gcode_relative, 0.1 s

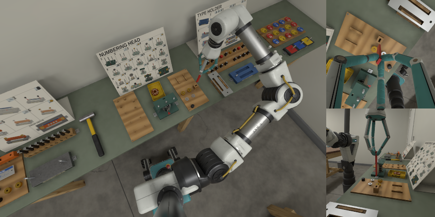R 509 -401 207, 0 0 -100, -99 -14 0, 1, tips 0 -10 199, 4 4 198, -4 3 198. Camera 143 -31 867, 34 -12 -93, -35 -94 0

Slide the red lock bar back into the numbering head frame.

G91 G1 X-2.8 Y19.2 Z8.6 A0.0 B0.0 C0.0 S6.4
